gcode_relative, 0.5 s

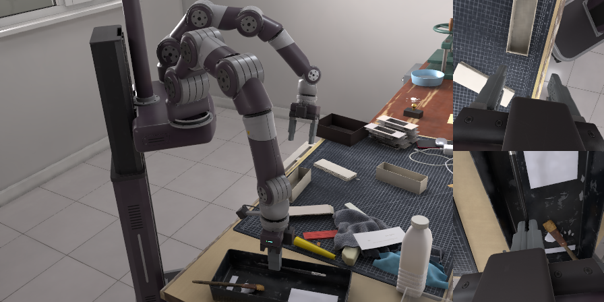R 205 -540 62, -1 2 -100, -51 -86 -1, 4. L 453 -23 140, -23 -26 -94, -75 67 0, 65. Camera -41 -1444 858, 14 88 -45, 98 -19 -7

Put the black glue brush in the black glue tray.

T1 G91 G1 X0.0 Y0.6 Z-42.9 A0.0 B-0.1 C-0.4 S3.9
